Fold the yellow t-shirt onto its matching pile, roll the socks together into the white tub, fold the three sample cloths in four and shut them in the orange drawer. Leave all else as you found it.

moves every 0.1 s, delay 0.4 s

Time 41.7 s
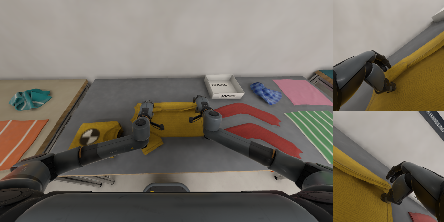C552 R554635365499587550499450587045t517516624i526578625m506578625r485578621e618594256 L483636353500587550501550413045t517485623i526423624m506422625r485422621e404599265 E500552

hold
R499500500
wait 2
Li500499500m500499500
R500499502498500500500 L500498502497500500500t500506500i501494500m500494500r499494500
R500497503494500500500 L501496504493500500500t500511500i501488500m500488500r499488500
R500496504491500499500 L502495506491500500500t500516500i501484500m500484500r499484500
R500497504490500499500 L502496507489500500500t500517500i501486501m500483500r499484500
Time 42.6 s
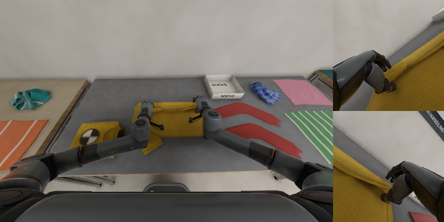C552 R553635365499587550499450587045t517516624i526578625m506578625r485578621e618594257 L483636353500587550501550413045t517485623i526423624m506422625r485422621e404598265 E500552

R500497504488500500500e503484517 L502496507488501500500i501490500m500489500r499489500
R500497504487500500500e502483519 L502496507488501500500i501495500
R500497505486500500500e500485520 L502497506487500500500
R500499505485500500500e498487520 L502499506486500500500
